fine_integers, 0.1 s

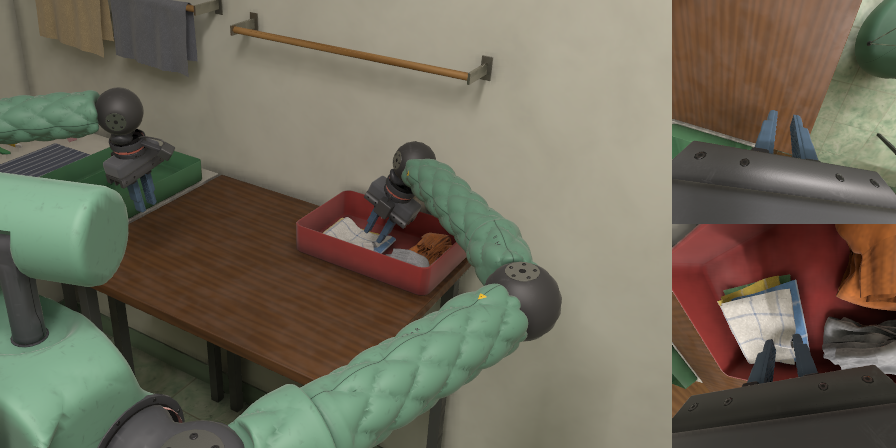R 930 36 67, 0 41 -91, 0 -91 -41, 25. L 588 380 182, 17 0 -98, -98 0 -17, 20. Camera -357 -710 903, 73 48 -48, 56 -83 2
93018,3562,6689,-27238,32,-41,2527,58750,37964,18186,-21287,21318,-1897,1982

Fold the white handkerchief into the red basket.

92933,2526,7482,-27692,47,10,2527,58750,37957,18227,-21287,21319,-1901,1982
